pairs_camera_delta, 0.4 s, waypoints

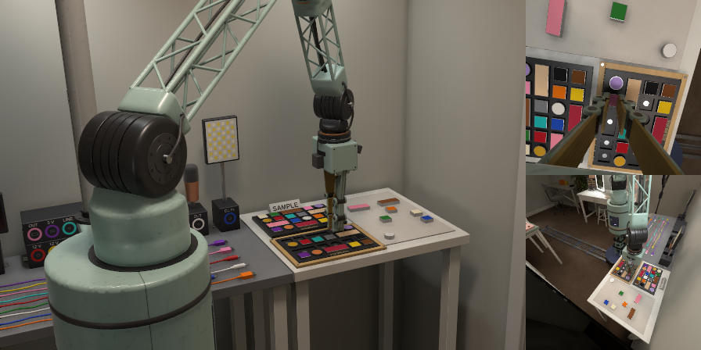R 203 131 1959, 5 95 31, 37 28 -89, 16. Base. Camera 795, -4 -95 -32

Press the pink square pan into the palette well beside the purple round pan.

position x=+2 y=-17 z=-4 rotation rx=+0.1 ry=+0.2 rz=+0.3 grip=+24
